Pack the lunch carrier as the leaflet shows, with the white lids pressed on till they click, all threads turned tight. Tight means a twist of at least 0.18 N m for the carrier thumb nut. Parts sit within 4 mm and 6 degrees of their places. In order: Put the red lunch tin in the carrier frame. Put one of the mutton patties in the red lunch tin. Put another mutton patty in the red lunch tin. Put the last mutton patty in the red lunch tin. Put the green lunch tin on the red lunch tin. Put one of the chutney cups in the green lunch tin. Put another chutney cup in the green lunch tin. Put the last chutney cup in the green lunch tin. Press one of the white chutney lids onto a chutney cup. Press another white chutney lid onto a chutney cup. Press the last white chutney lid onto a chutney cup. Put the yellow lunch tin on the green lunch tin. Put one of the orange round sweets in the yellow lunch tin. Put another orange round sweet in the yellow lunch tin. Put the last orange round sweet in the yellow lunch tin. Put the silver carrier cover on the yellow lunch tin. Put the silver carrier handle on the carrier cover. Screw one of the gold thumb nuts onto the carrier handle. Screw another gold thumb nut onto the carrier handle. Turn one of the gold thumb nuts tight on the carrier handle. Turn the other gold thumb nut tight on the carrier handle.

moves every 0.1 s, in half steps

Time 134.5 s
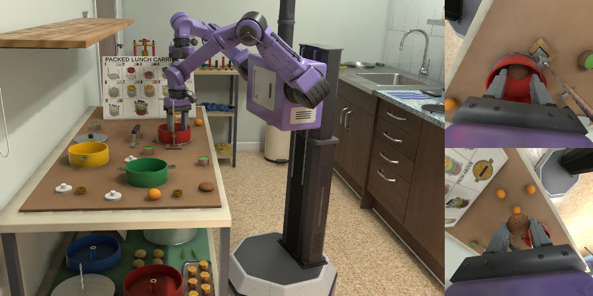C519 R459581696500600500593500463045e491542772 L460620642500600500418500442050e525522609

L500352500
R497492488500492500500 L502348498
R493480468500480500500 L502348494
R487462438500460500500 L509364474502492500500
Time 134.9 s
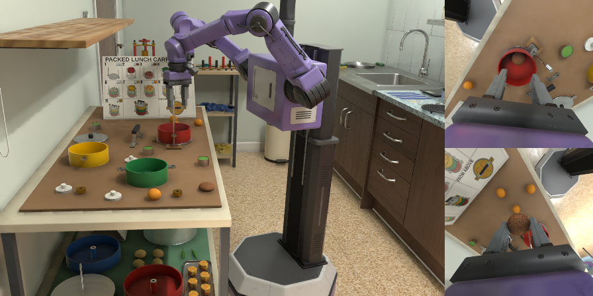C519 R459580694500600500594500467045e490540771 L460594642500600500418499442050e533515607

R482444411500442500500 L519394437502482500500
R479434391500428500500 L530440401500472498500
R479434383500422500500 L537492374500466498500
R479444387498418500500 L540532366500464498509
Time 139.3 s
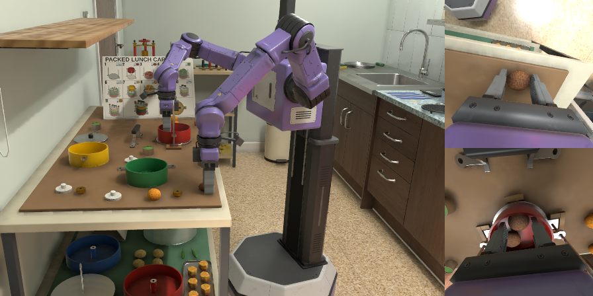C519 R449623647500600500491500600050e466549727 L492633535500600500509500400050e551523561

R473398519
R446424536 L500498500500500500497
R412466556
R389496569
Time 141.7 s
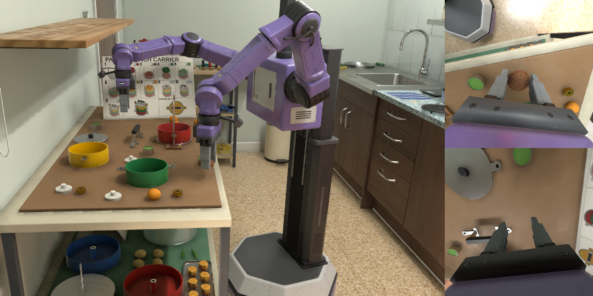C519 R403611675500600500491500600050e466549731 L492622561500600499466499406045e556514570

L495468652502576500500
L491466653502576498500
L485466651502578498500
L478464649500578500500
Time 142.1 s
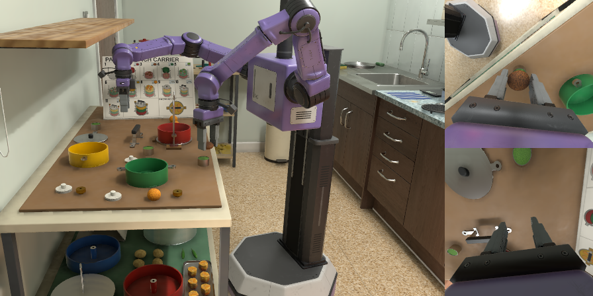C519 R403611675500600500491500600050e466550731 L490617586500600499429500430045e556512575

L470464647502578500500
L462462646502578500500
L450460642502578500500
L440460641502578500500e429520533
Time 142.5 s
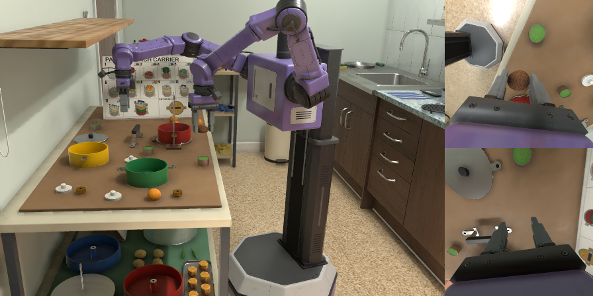C519 R403611675500600500491500600050e466550731 L484610611500600499405500469045e549512581

L432458637502578500500e422528537
L426456633502576500500
L422456630502576500500
L419464626502576500500
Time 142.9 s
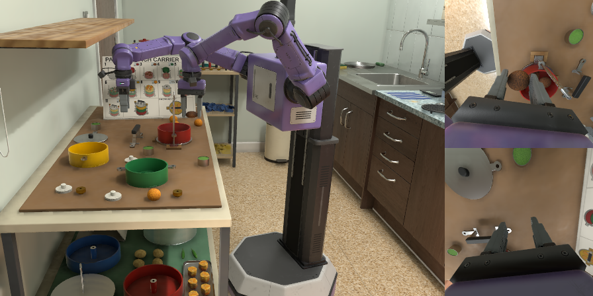C519 R403611675500600500491500600050e466550731 L472603633500600499401500514045e536516589

L421496620502572500500
L429536607502564502500
L447586578502546502500
L468620545502528502500
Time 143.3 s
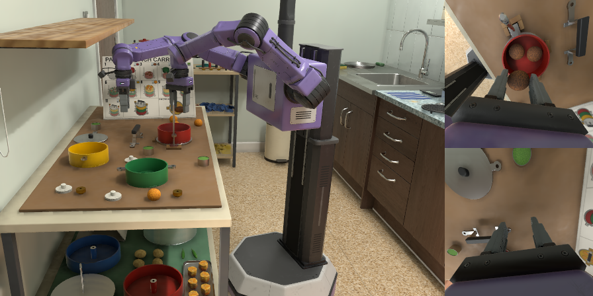C519 R403611675500600500491500600050e466550731 L461607652500600499413501550045e522527600

L487626519
L496610504e466550503
L500580500e476536499
L500556498e484526499
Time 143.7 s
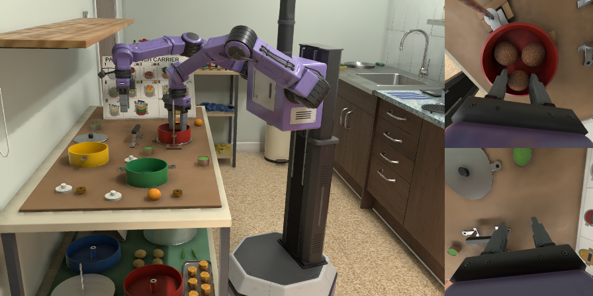C519 R403611675500600500491500600050e466550731 L459626654500600499416500555045e515536602

L500530500
L500514500
hold
hold
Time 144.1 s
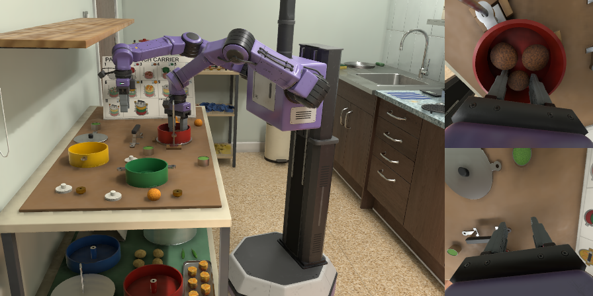C519 R403611675500600500491500600050e466550731 L459630654500600500416500555045e514537603

L500500500500500500505
hold
hold
hold
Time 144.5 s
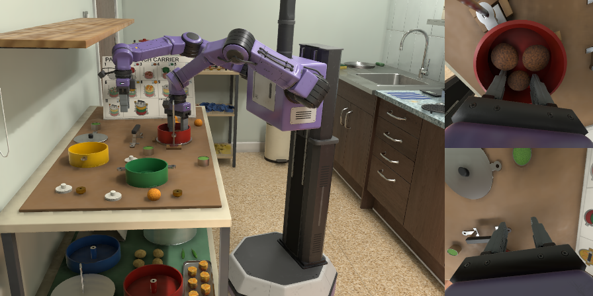C519 R403611675500600500491500600050e466550731 L459630654500600500416500555050e514537603

L500496500
L500474500
L498446498500498500500
L490408496500492500500
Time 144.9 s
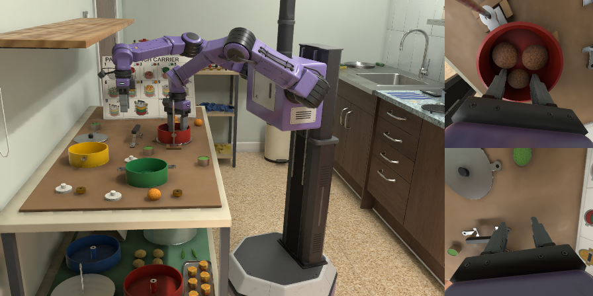C519 R403611675500600500491500600050e466550731 L459626654500600500416500554050e515536602

L480380491500482500500
L459368480500462500500
L443376468500444500500
L434402453500430500500
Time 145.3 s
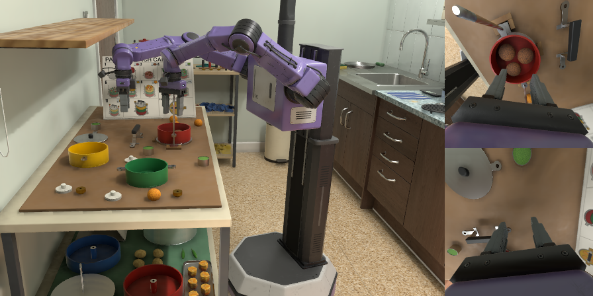C519 R403611675500600500491500600050e466550731 L453606651500600500408500538050e519529603

L433430439500422500497
L445458422500418500500
L456478410500416500497
L470494399500416500500
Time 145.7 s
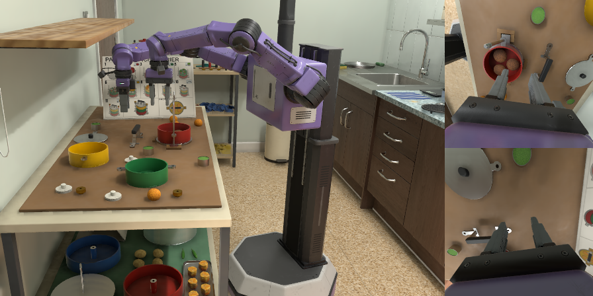C519 R403611675500600500491500600050e466550731 L443596639500600500400500492044e519529605

L479508391500416500497e504500462
L491520384500416500500
L497530376500416500497
L502538372500418500500
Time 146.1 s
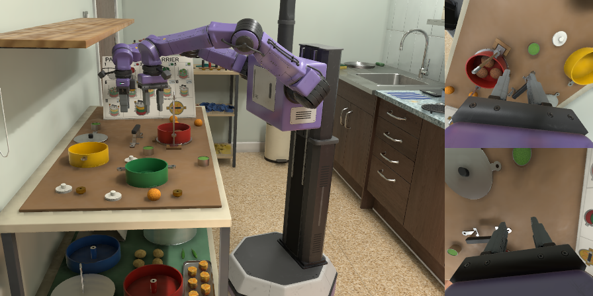C519 R403611675500600500491500600050e466550731 L440599620500600500416500445038e520529598

L504542370500418500497
L506542370500418500500
L504542370500416500497
L506542370500416500500
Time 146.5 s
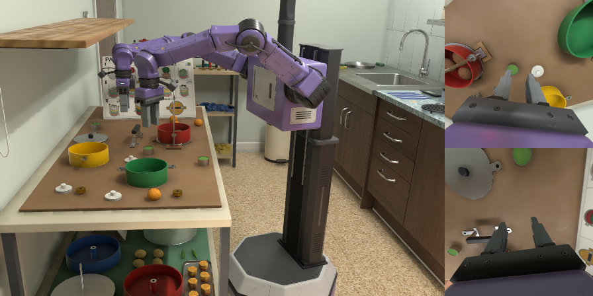C519 R403611675500600500491500600050e466550731 L441606598500600501452501412032e522529590

L506544370498418500497
L506542372498420500500
L505542380498424500497
L504542404500440500500
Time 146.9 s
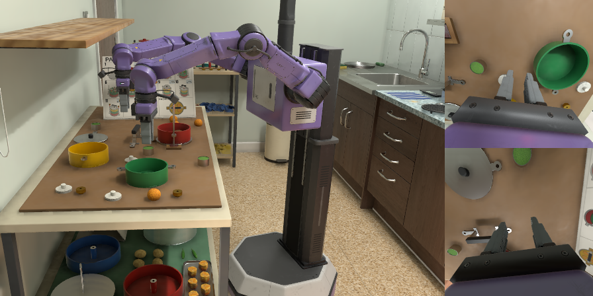C519 R403611675500600500491500600050e466550731 L442613576500600500499500400026e521532585

L503544436500458500500
L501530466
L501516488
L500502498498498500500
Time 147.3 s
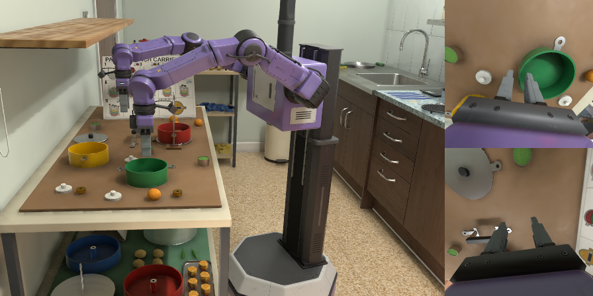C519 R403611675500600500491500600050e466550731 L442619567500600500517500402026e520536582

hold
L500500500
L500504500
L500518498
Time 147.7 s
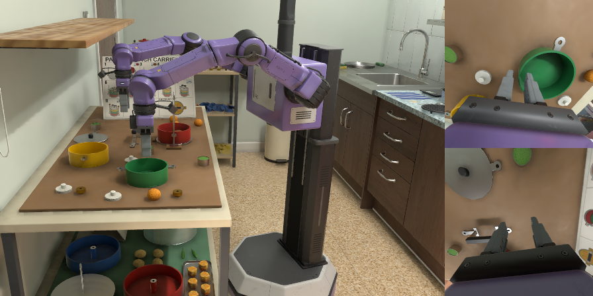C519 R403611675500600500491500600050e466550731 L442619567500600500518500402026e520536582

L500534498
L500546498
L500546500
L500532500
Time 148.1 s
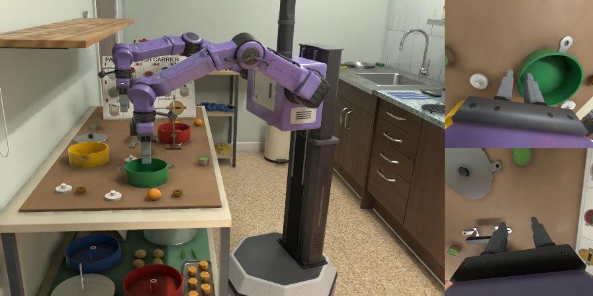C519 R403611675500600500491500600050e466550731 L442626567501600500518500402026e518539582

hold
L500504500
hold
L500500500500500500474
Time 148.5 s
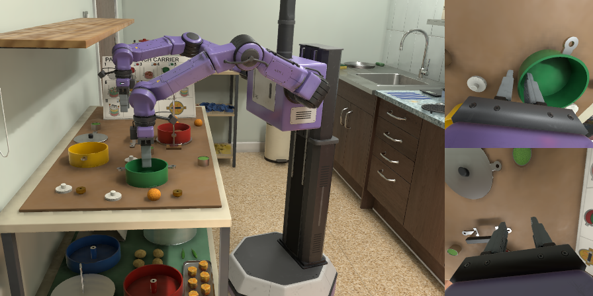C519 R403611675500600500491500600050e466550731 L442628567500600500518500402026e518539582

hold
hold
hold
hold
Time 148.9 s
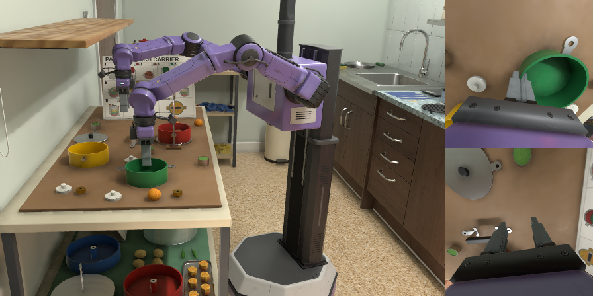C519 R403611675500600500491500600050e466550731 L442628567500600500518500402004e518539582

hold
L502476502500502500500
L502448506500504500500
L505410522500514500500
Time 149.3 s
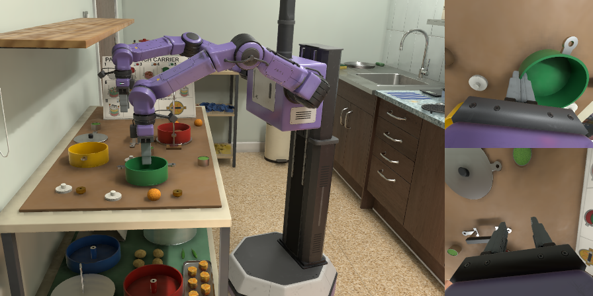C519 R403611675500600500491500600050e466550731 L442625567500600500517500401004e519538582

L508388544500524500500
L513384572500540500500
L518394593500554500500e537440522
L521406611500564500500e535446525
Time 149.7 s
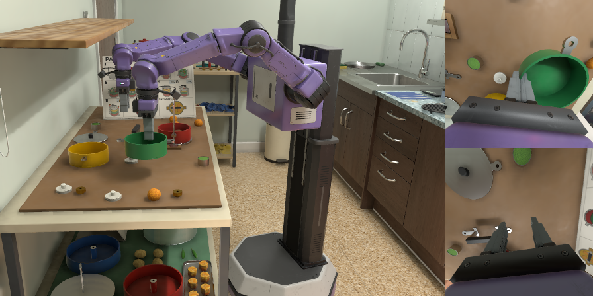C519 R403611675500600500491500600050e466550731 L444606577500600500497500400004e524528585

L521412619500568500500
L523416621500568500500
L523418623500570498500
L527420625500570498500
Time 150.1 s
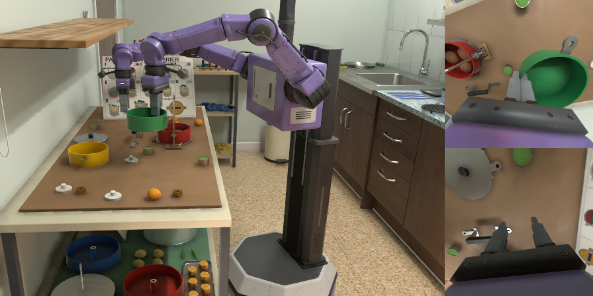C519 R403611675500600500491500600050e466550730 L448592597500600500459500409004e530520590

L531424625500572498500
L538432626500572500500
L543440626500574500500
L554450628500574500500
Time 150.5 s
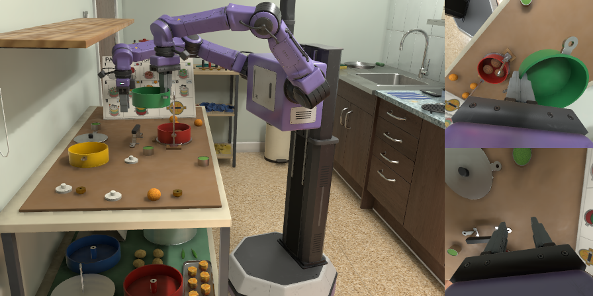C519 R403611675500600500491500600050e466549731 L453580618500600500425500434004e534516596

L562458627500574500500
L569472625500572500500
L573490617500568500500e519486513
L566528595500556500500
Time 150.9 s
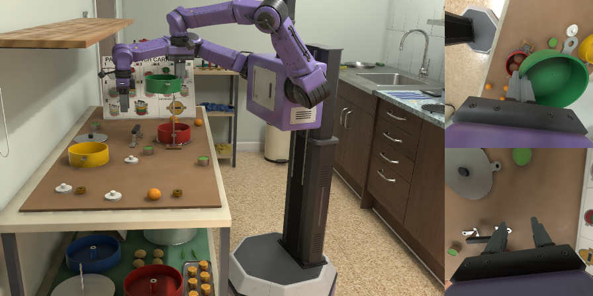C519 R403611675500600500491500600050e466550731 L464575640500600499404500471004e538512600

L551562572500542500500
L530582541500524500500
L513580519
L502554506
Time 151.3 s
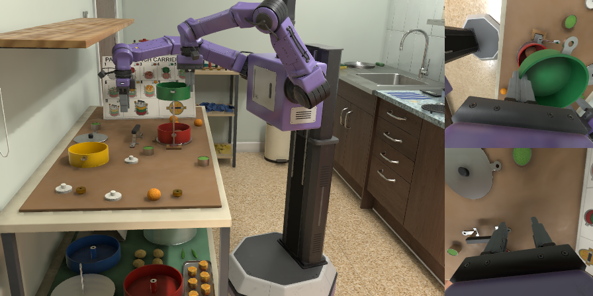C519 R403611675500600500491500600050e466550731 L471586649500600499400500490004e537513601

hold
hold
hold
hold
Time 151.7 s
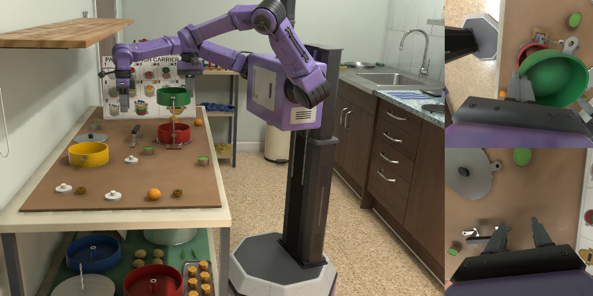C519 R403611675500600500491500600050e466550731 L471590649500600499400500490004e536513601

L502506498
L502514498
L502522498500500502500
L500524498
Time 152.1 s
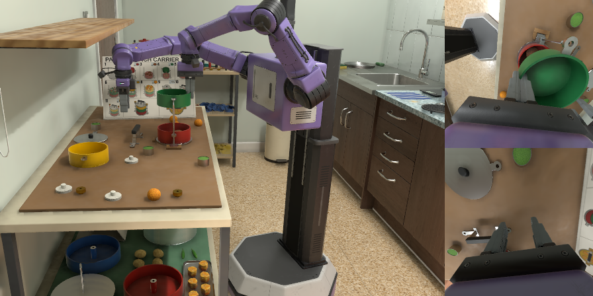C519 R403611675500600500491500600050e466550731 L471592649500600499400500490004e536513601

L500518500
hold
hold
hold
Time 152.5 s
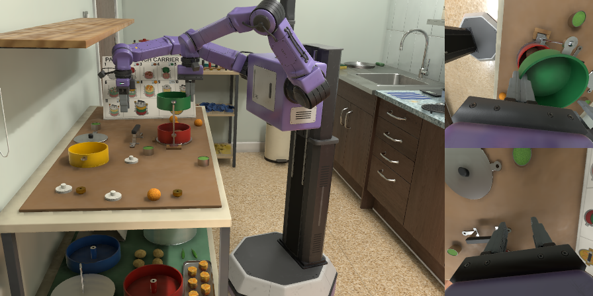C519 R403611675500600500491500600050e466550731 L471594649499600499400499490004e535514601

L502518500
L500540500
L500564500
L500574500
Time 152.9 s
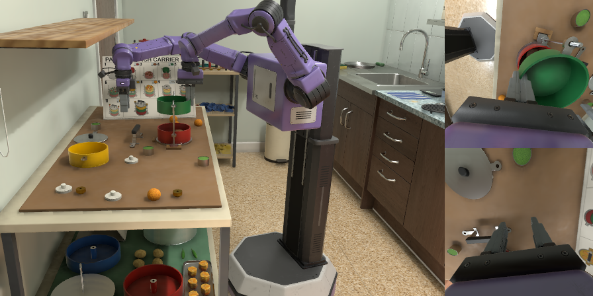C519 R403611675500600500491500600050e466550731 L471598649499600499400499490004e534515601

L502574500
L502568500
L502554500
L500538500
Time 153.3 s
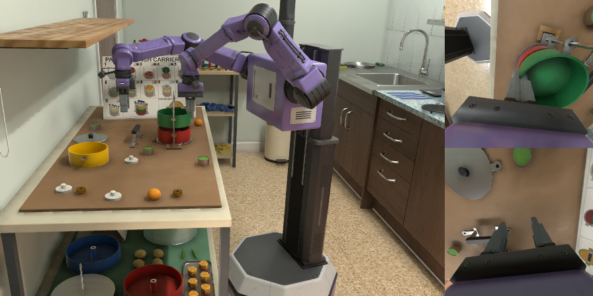C519 R403611675500600500491500600050e466550731 L471611649499600499400499490004e530518603

hold
hold
L502500500
hold
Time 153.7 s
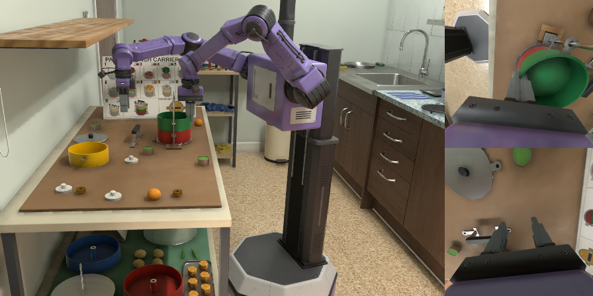C519 R403611675500600500491500600050e466550731 L471614649499600499400499490004e529519603

hold
L500500500500500500516
hold
hold
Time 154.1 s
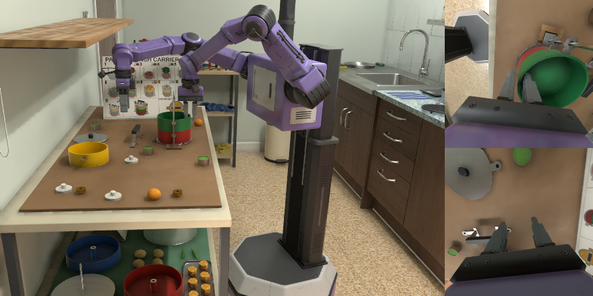C519 R403611675500600500491500600050e466550731 L471614649499600500400499490020e529519603

hold
hold
hold
R507500486 L502488500
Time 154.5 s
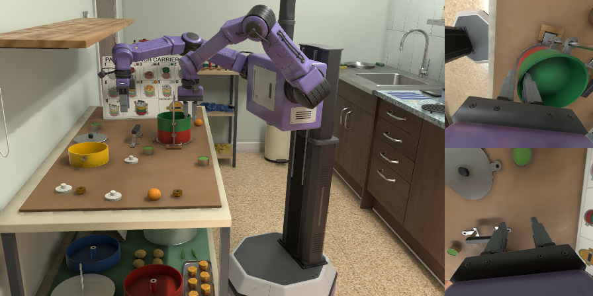C519 R403611675500600500491500600050e466550731 L471614649499600499400499490020e529519603

R520502461 L502464500
R539506426 L502428496
R556510396 L503392486
R567512373 L510396458500496500500e546472458
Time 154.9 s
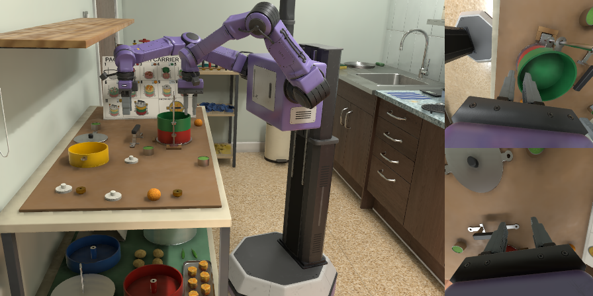C519 R407612668500600500491500600050e466549726 L471607649499600499400499490020e533516601

R572514363 L520436417500490498500
R574514359500500500505 L529492383500486498500
R574514359 L532534362500484498500
R572514359 L532554360500484500535
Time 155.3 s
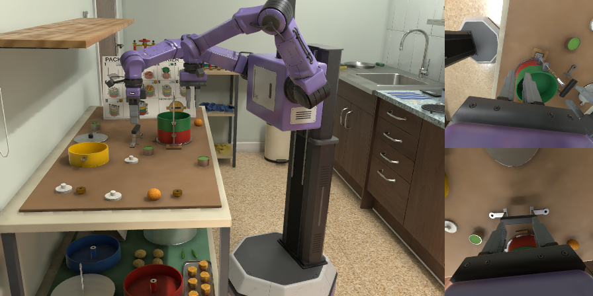C519 R420614642500600501491499600055e466551711 L475598632499600500401499483020e541512589

R574512361 L534562362500484500500
R572514365498500500500 L534564364500484500500
R568514371 L534566364500484498500
R557526391 L532568364500484498500e533524427
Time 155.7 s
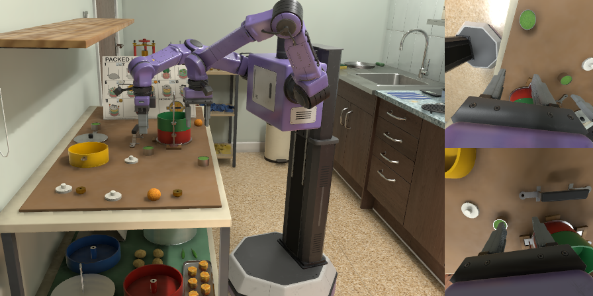C519 R433617619500600501491499600055e471554693 L481609608499600500403500474055e548514576

R541542422 L532566368500486498500e531528431
R522546457 L527562387500488500500e525528441
R509532482 L521558419498490500500e512524461
L512546453
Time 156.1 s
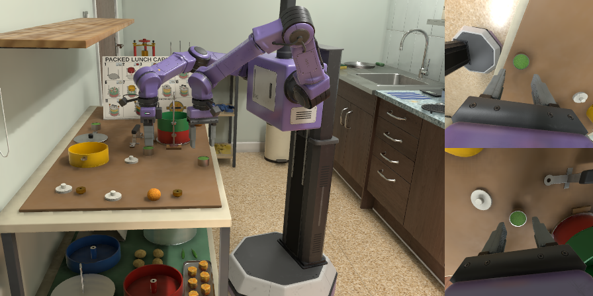C519 R438623608500600500491500600055e475560683 L486620588500600501406500467055e553519565

hold
hold
hold
hold
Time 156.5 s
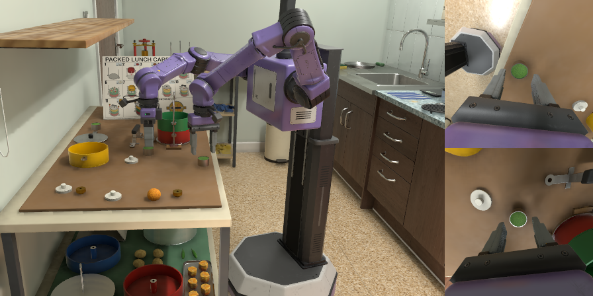C519 R438623608500600500491500600055e475560683 L487623586500600500406500466055e552520564

R498516500 L500518498
R496534500 L500534498
R496548500 L500550498
R498548500 L500548500
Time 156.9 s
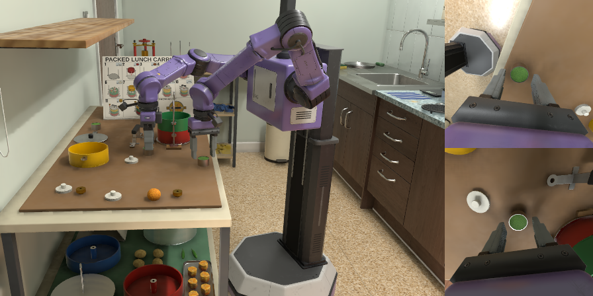C519 R438628608500600500491500600055e475563683 L487628586500600500406500466055e550521564

R500534500 L500534500
hold
hold
hold
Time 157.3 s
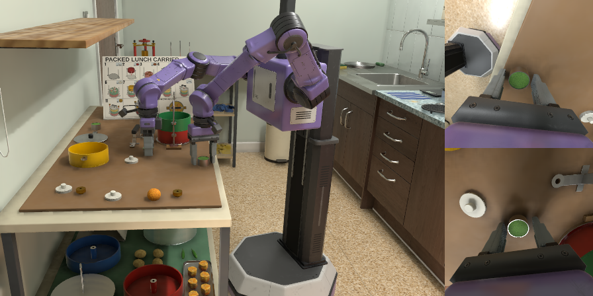C519 R438632608500600500491500600055e475565682 L487632586500600500406500466055e547523564

R502500500500500500482 L500500500500500500482
hold
hold
hold
